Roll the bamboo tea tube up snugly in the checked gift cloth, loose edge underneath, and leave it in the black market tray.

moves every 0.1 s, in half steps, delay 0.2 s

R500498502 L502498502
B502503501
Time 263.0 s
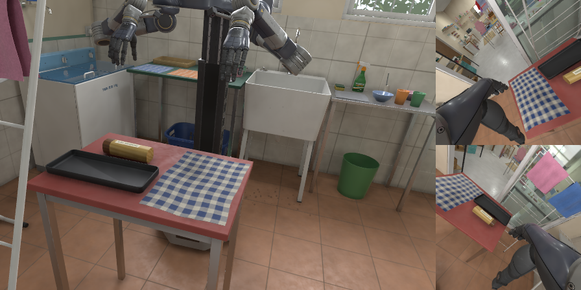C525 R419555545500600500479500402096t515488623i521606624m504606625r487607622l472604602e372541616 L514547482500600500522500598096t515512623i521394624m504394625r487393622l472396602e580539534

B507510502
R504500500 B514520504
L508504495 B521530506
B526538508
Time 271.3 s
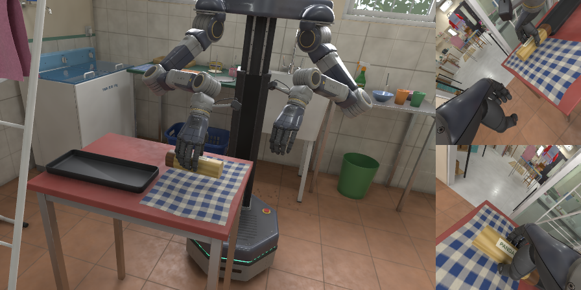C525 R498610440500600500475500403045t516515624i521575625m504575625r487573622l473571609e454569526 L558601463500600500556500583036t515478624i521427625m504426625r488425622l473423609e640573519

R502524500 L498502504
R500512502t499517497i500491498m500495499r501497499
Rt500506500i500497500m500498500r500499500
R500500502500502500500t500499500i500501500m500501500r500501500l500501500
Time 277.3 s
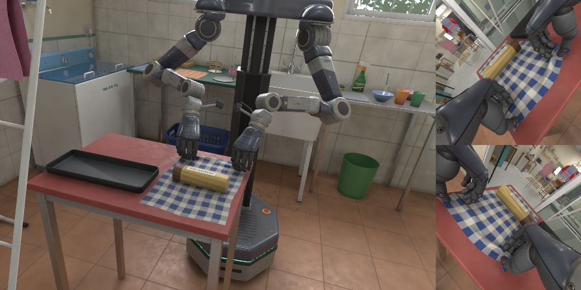C525 R490622481500600499501499400010t515532624i521555626m504557625r487554622l473560609e442574571 L531622469499600500558501581025t514482624i521441625m504441625r488443622l472441609e621581515

R500508496t500505500m500495500l500494500 L498508494i500504500m500504500r500506500l501506500
R500508496t500505500m500495500l500494500 Li500503500m500504500r500506500l501505500
R500508496t501506500m500495500r500499500l500495500 L500508496i500503501m500504501
Rt501507498m500498499 Li500503500m500504500
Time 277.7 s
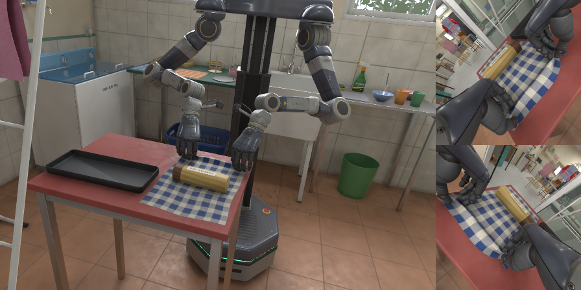C525 R490622480500600500501500400000t514535625i521549625m504551626r487548621l472553610e442574570 L530622468499600500558501581020t514482624i521447625m504447625r488449622l472449610e620581514

Rt502516495i499493498m500496498 L500508500i500504500m500504501
Rt503523491i499489495m500494496 Lt501490500i500501500m499500500
Rt503523491i499488495 Lt502482498i500505498m500501499
Rm501494497 Lt502475495i499509496m500503498
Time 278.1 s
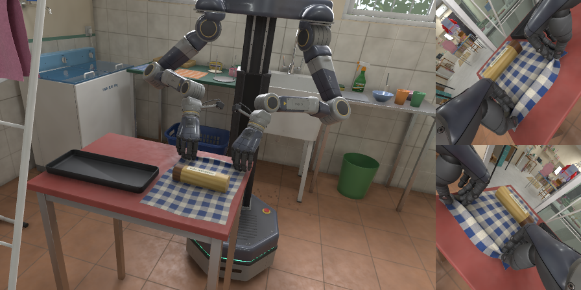C525 R490622479500600500501500400000t514537625i521549625m504549626r487547621l472549610e442574569 L530622467499600500558501581014t514481624i521452625m504453625r488453622l473451609e620581513

Lt502477494i499510496m501506498
hold
R500504504 L502500502i499509496m500504499
R503498508 L502496506t502483495
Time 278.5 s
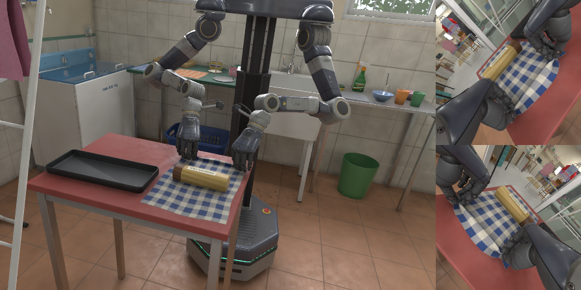C525 R490622479500600500501500400000t515538624i523549625m504548625r487547621l472549610e443574569 L530622468499600500558501581000t515468623i521454624m505455623r488453622l473451609e620581513

R505492516 L505488516t502482495
R508484523 L508482525
R508482527 L510482527i500511495
R508486527 L508488525
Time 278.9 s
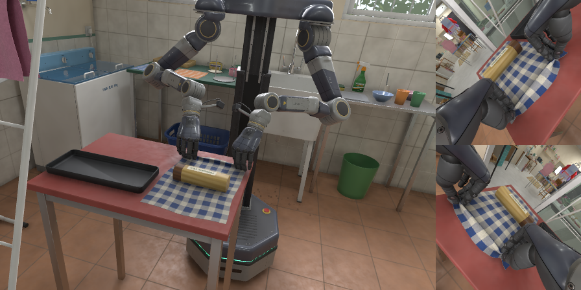C525 R490621481500600500501500400000t515538624i523549625m504548625r487547621l472549610e442574571 L530621469499600500558501581000t514466623i519453624m504456624r488453622l473451609e621582515

R505494518 L505494518t503483494
R503498508 L503498510
hold
L502498500
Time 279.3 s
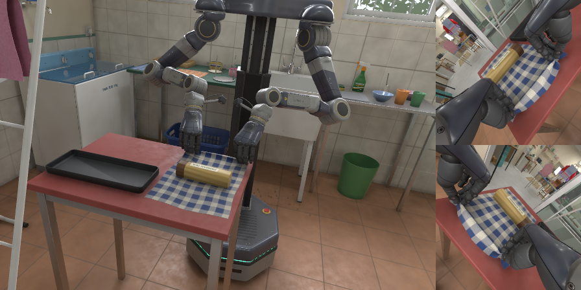C525 R492619486500600500501500400000t515538624i523549625m504548625r487547621l472549610e442573574 L532619474499600499558501581000t514466623i519452625m504455624r488453622l473451609e622583518

hold
R502498502
R502496500 L500498500
R499486492 L497486492
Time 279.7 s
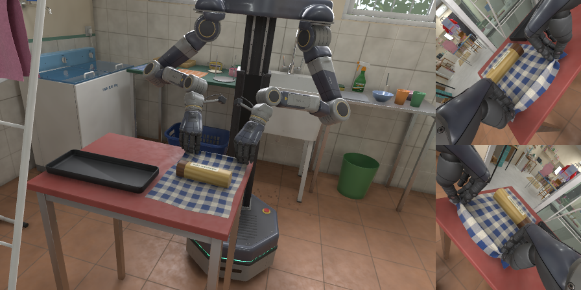C525 R492619486500600500501500400000t515538624i523549625m504548625r487547621l472549610e442573574 L532618474499600500558501581000t514466623i519452625m504455624r488453622l473451609e622583517

R494472478 L494472478
R487456459 L488458457e486470449
R481448441 L483452437e481458433
R476454426 L478456424
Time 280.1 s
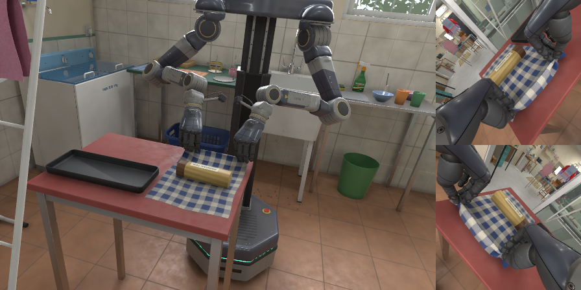C525 R491614482500600500501500400000t515538624i523549625m504548625r487547621l472549610e441573568 L531614470499600500558501581000t514466623i519452625m504455624r488453622l473451609e620579511

R475466416e488476423 L475464416
R475478412e490470423 L473476412
R475490412e494472430 L475490412
R473504414 L475506414
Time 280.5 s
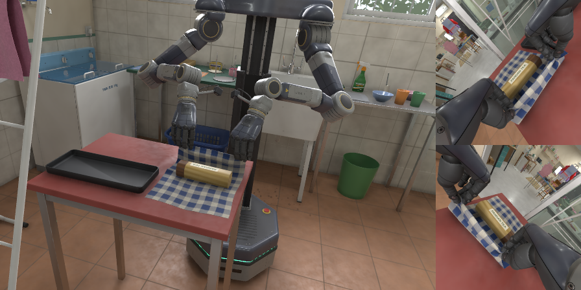C525 R485606465500600501502501400000t515538624i523549625m504548625r487547621l472549610e439568551 L525606452500600500558500581000t514466623i519452625m504455624r488453622l473451609e613569497

R475516418 L477516418
R481524433 L482524431
R484526453t502521492i497489495m500495497 L488526449i501511495m501503498
R490522471t501508497i499502500m500507501r499510503l497509502 L493524466t502491497i501503498m500496500r499494501l498494501
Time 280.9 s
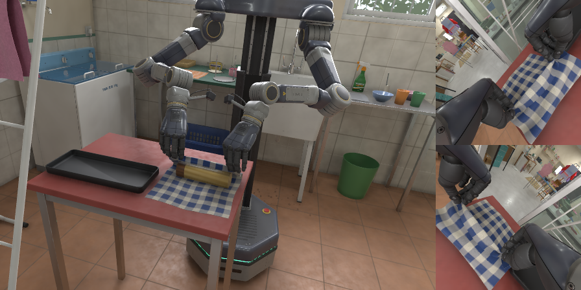C525 R480607446500600501502501400000t515538624i523549625m504548625r487547621l472549610e440564539 L519607433500600500558500581000t514466623i519452625m504455624r488453622l473451609e604563491

R495516482t500482502i501527504m500528503r498529503l496529502 L496516480t501504500i502486502m500484502r499484501l497483501
R497508490t501464500i500537501m500538501r500541501l500540499 L499510490t500514501i501479501m500474502r499476500l499475500
R500502494t501462500i499538499m501536499r501534498l502530497 L500504496t500517502i501478501m500480501r500483499l501482499
R500498496t500476498i498521497r502519497l502516496 L502500496t500512501i500485499m500489499r501492499
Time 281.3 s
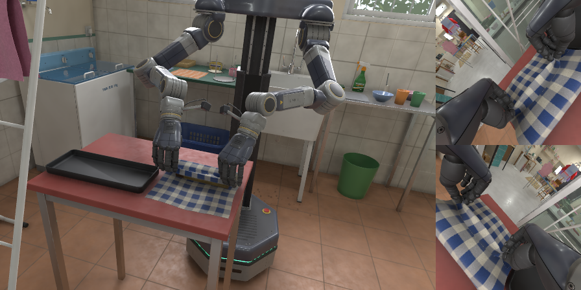C525 R477612439500600500501500400018t515532625i523564628m503565628r486566625l468568612e442564536 L517612426500600500558500581005t515466623i520446625m504445625r487442623l470440611e599562490

R500496496i499510498r501508498l502508497e497490490 L502498494i500492499m500493499r501494499l502495499
R500496494l501507498 L500496494
R499492492t500499500l501506498 L500492494r500496500
R497480492 L499480492m500499500l500499500
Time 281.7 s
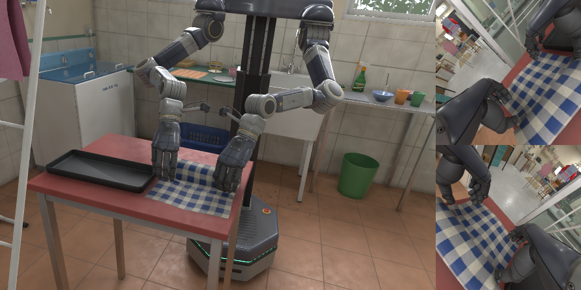C525 R477612437500600500501500400077t515501624i521593626m504593626r487593622l472591609e441563535 L517612425499600500558500581038t515480624i521427625m504427625r487428621l472425609e598561489

R500466494 L501466492e499478488
R512458501498504500500 L518456495500504500500
R525460508496508500500 L538452495500510500500
R539470517494514500500 L566458497500518500500
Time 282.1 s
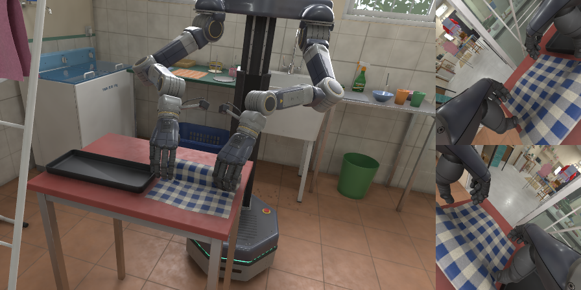C525 R477607436500600500501500400079t515500624i521593625m504593626r487594622l473594607e441560533 L517607423500600500559501581040t515481624i521426625m504425625r487425622l473423609e599558487

R552482526492518501500 L588464499500526500500
R559492531490520503500 L601474506502528500500
R557498531490520503500e521522492 L601480510502528500500e574502520
R557506529492520501500 L601484512500528500500
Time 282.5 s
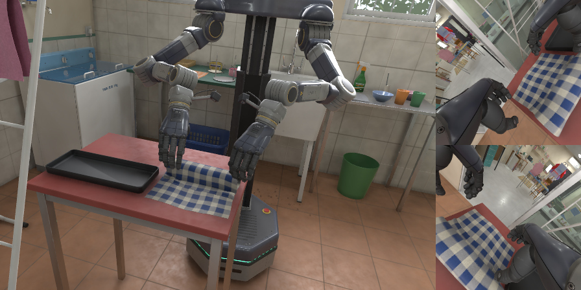C525 R485601439499600494490494401079t515500624i521593625m504593626r487594622l473594607e444564533 L532598422500600499570501571040t515481624i521426625m504425625r487425622l473423609e613558490

R555510530492518501500 L599486514500528500500
R546510524494516502500 L589488515502526500500
R534508519496512502500 L575490512502522498500
R519506510496506500500 L549494508500514498500
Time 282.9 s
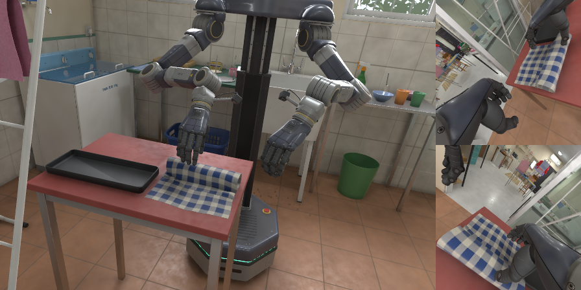C525 R498603445497599488475488404079t515500624i521593625m504593626r487594622l473594607e450570531 L554595424499600500584501555040t515481624i521426625m504425625r487425622l473423609e627560495

L522496504500506500500
L506498503
hold
hold
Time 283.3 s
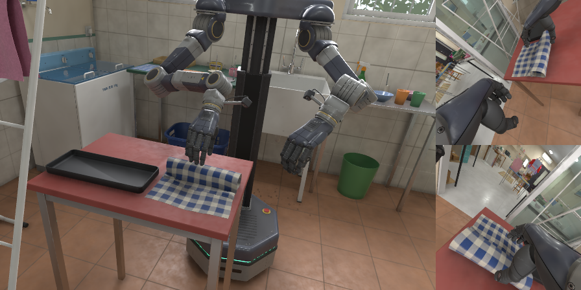C525 R501604447496599486471486405079t515500624i521593625m504593626r487594622l473594607e452571531 L563594425500600500588500547040t515481624i521426625m504425625r487425622l473423609e630560497

hold
R500522506502502500500
R500548506e507512511
R498560504e507514513
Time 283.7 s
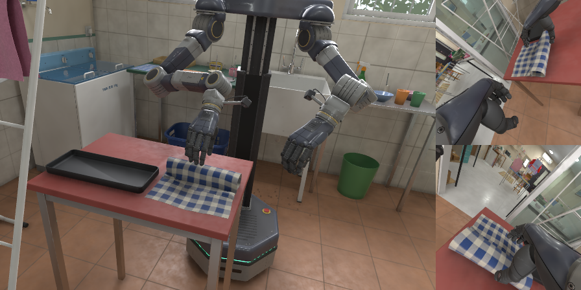C525 R501607447496599487471487405079t515500624i521594625m504594626r487594622l473594607e452572532 L563594425500600500588500547040t515481624i521426625m504425625r487425622l473423609e630560497

R498556498e507514511
R495536486e508506499
R492512477e505494488
R492486475e500486478
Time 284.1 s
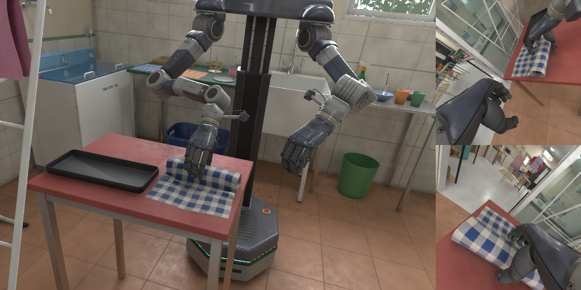C525 R500617446496599487470487405079t515500624i521594625m504594626r487594622l473594607e454574534 L563594425500600500588500547040t515481624i521426625m504425625r487425622l473423609e630560497

R492472475e498482474
R490468471
R489470469
R489474467
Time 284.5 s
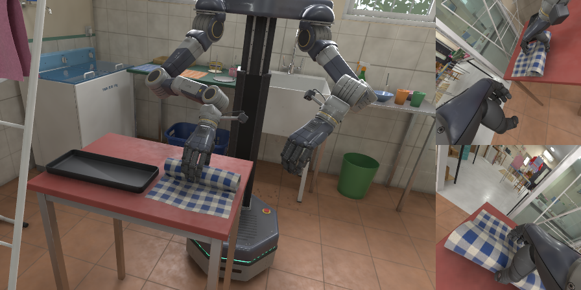C525 R498613439496599487470487405079t515500624i521594625m504594626r487594622l473594607e454571529 L563594425500600500588500547040t515481624i521426625m504425625r487425622l473423609e630560497

R489480469
R495482488
R503484512
R504490520
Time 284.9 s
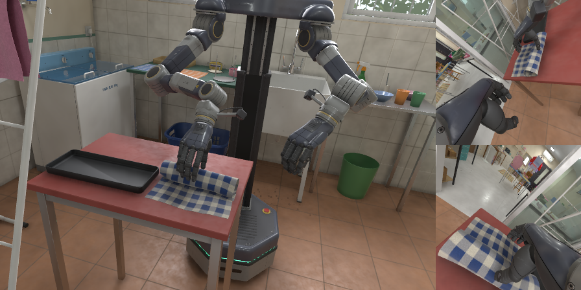C525 R497608434496599487471487405079t515500624i521594625m504594626r487594622l473594607e454568525 L563594425500600500588500547040t515481624i521426625m504425625r487425622l473423609e630560497

R503496516
R503498508
hold
hold
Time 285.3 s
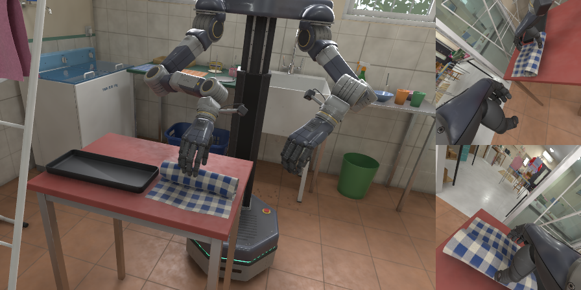C525 R497607436496599487470486405079t515500624i521594625m504594626r487594622l473594607e453568526 L563594425500600500588500547040t515481624i521426625m504425625r487425622l473423609e630560497

hold
hold
R498500504
hold
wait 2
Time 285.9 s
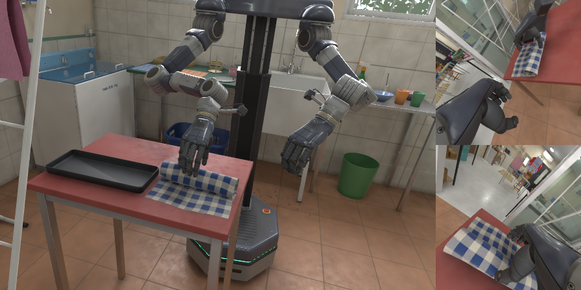C525 R497607436496599487470487405079t515500624i521594625m504594626r487594622l473594607e453568526 L563594425500600500588500547040t515481624i521426625m504425625r487425622l473423609e630560497

R505512514e498502504
R510526523498500500500
R507540517
R500548502
R493538487
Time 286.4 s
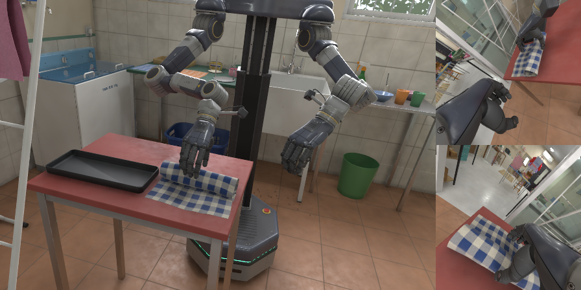C525 R499612439496599486471486405079t515500624i521594625m504594626r487594622l473594607e454571529 L563594425500600500588500547040t515481624i521426625m504425625r487425622l473423609e630560497

R492518475
R492494471
R492478473e498478474
R492470475
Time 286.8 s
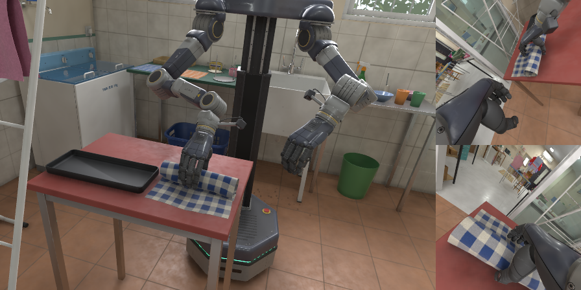C525 R497618435496599487471486405079t515500624i521594625m504594626r487594622l473594607e455571527 L563594425500600500588500547040t515481624i521426625m504425625r487425622l473423609e630560497

R492470473
R490472471
R489476469
R490480473
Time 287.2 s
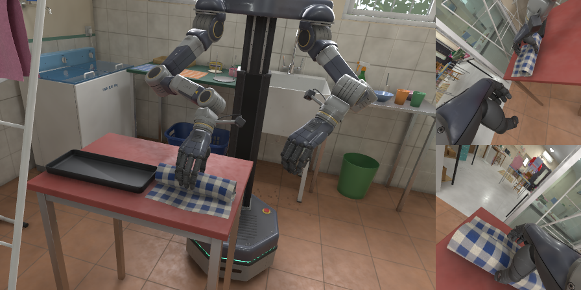C525 R495612428496599487470486405079t515500624i521594625m504594626r487594622l473594607e455566522 L563594425500600500588500547040t515481624i521426625m504425625r487425622l473423609e630560497

R495486482
R500506504
R506528522
R503542516e503512510
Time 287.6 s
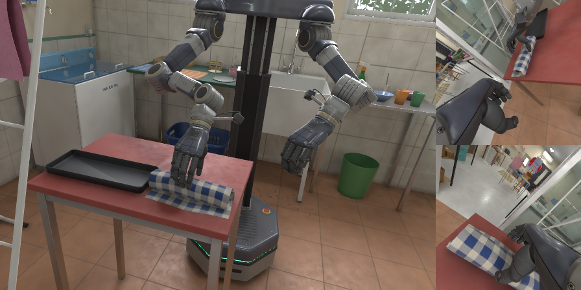C525 R494609423496599487471486405079t515500624i521594625m504594626r487594622l473594607e456565520 L563594425500600500588500547040t515481624i521426625m504425625r487425622l473423609e630560497

R498542500
R495524486
R494502480
R492484479
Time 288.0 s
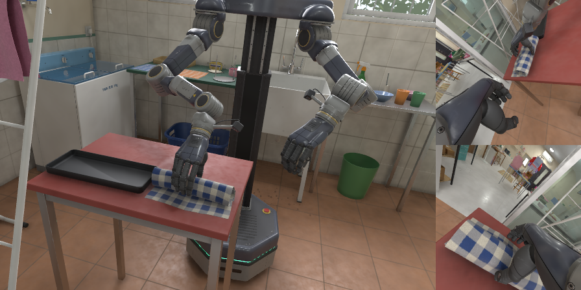C525 R494618425496599487470486405079t515500624i521594625m504594626r487594622l473594607e457567521 L563594425500600500588500547040t515481624i521426625m504425625r487425622l473423609e630560497

R495476482
R493474483
R492476481
R492478477
